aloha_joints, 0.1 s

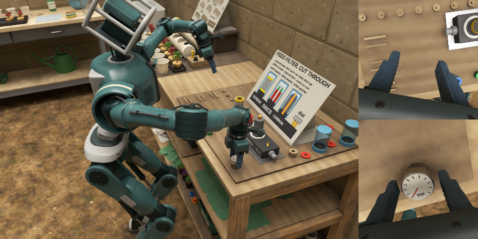R joints 107 38 -123 100 -79 65 42, 466 -183 47, 0 1 -100, 24 -97 -1, 56. L joints 118 69 -95 126 -87 90 57, 406 272 235, 34 0 -94, 0 -100 0, 51. Torso joints 334. Base. Camera 306 -1074 834, -5 83 -55, 100 3 -4
[2.052, 1.204, -1.661, 2.199, -1.513, 1.574, 0.994, 0.46, 1.870, 0.655, -2.151, 1.748, -1.378, 1.142, 0.741, 0.51, 0.334, 0.000, 0.000, 0.000]

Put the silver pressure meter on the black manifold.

[2.052, 1.204, -1.661, 2.199, -1.513, 1.574, 0.994, 0.46, 1.869, 0.654, -2.151, 1.748, -1.379, 1.142, 0.741, 0.31, 0.334, 0.000, 0.000, 0.000]
